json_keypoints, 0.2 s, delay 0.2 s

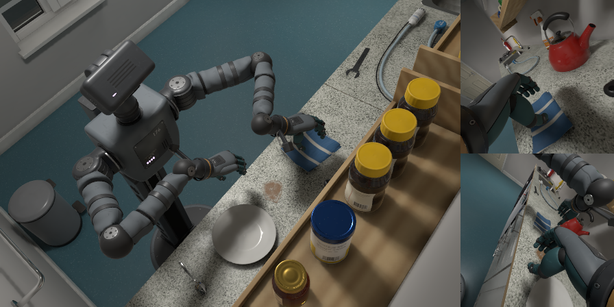R 306 109 1039, 4 16 -99, 22 96 17, 36, tips 15 21 124, 21 72 125, 4 72 125, -12 73 121, -28 75 109. L 455 347 1049, 20 20 -96, -36 -90 -26, 55, tips 15 -12 124, 21 -82 125, 4 -82 125, -13 -82 122, -28 -84 109. Camera 866 -317 2136, -45 36 -82, 76 64 -14
{"right": {"points": [301.0, 89.7, 1157.0, 299.5, 82.3, 1034.0, 311.7, 136.2, 1043.3], "thumb": [15.2, 21.3, 124.4], "index": [21.0, 72.3, 125.4], "middle": [3.9, 72.3, 125.4], "ring": [-12.3, 72.8, 121.4], "little": [-28.0, 75.1, 109.0]}, "left": {"points": [431.2, 323.1, 1163.9, 441.6, 313.4, 1039.0, 468.3, 380.5, 1058.4], "thumb": [14.8, -12.0, 124.1], "index": [20.7, -81.7, 125.3], "middle": [3.9, -81.9, 125.1], "ring": [-12.6, -82.1, 121.7], "little": [-27.8, -83.9, 109.1]}}

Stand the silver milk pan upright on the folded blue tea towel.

{"right": {"points": [301.4, 89.2, 1157.2, 299.8, 82.0, 1034.2, 312.0, 135.7, 1043.6], "thumb": [15.3, 20.5, 124.7], "index": [20.9, 73.0, 125.5], "middle": [3.9, 72.2, 125.5], "ring": [-12.8, 72.2, 121.8], "little": [-28.0, 75.2, 108.9]}, "left": {"points": [487.3, 277.2, 1150.6, 502.8, 246.4, 1029.7, 516.9, 319.2, 1035.9], "thumb": [14.9, -12.2, 124.0], "index": [20.7, -81.8, 125.3], "middle": [3.9, -81.9, 125.0], "ring": [-12.6, -82.3, 121.7], "little": [-27.7, -84.1, 109.0]}}
